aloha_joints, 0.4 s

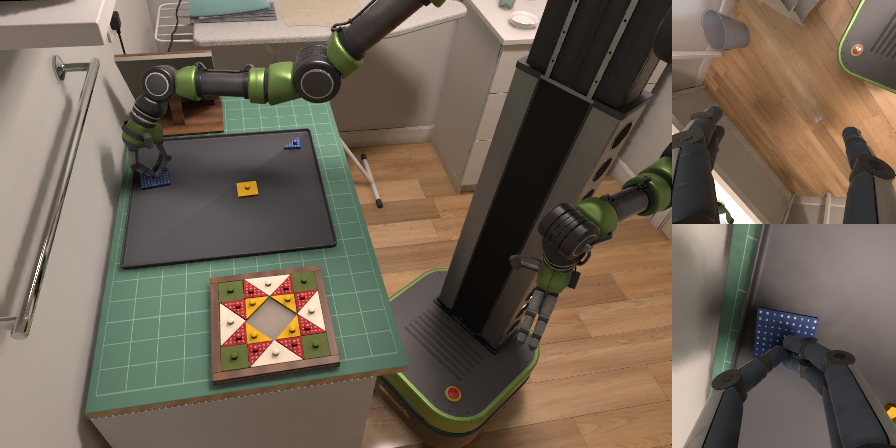R joints 41 37 52 26 -58 136, 604 -618 35, 0 0 -100, -100 9 0, 0, tips 0 -6 145, 12 8 147, -12 5 146. L joints -10 -43 135 0 -109 28, 213 239 21, 36 24 -90, -89 -20 -41, 126, tips 0 75 145, 12 -74 147, -12 -74 147. Torso joints 658. Base. Camera 895 369 870, -47 -50 -73, -76 64 5
[-0.183, -0.751, 2.348, -0.001, -1.896, 0.491, 1.00, 0.000, 0.075, 0.145, 0.012, -0.074, 0.147, -0.012, -0.074, 0.147, 0.711, 0.643, 0.913, 0.457, -1.005, 2.380, 0.00, 0.000, -0.006, 0.145, 0.012, 0.008, 0.147, -0.012, 0.005, 0.146, 0.658, 0.000, 0.000, 0.000]

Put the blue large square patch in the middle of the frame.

[-0.183, -0.752, 2.348, -0.001, -1.896, 0.490, 1.00, 0.000, 0.075, 0.145, 0.012, -0.074, 0.147, -0.012, -0.074, 0.147, 0.710, 0.631, 1.031, 0.431, -1.100, 2.432, 0.00, 0.000, -0.003, 0.144, 0.012, 0.004, 0.145, -0.012, 0.004, 0.146, 0.658, 0.000, 0.000, 0.000]
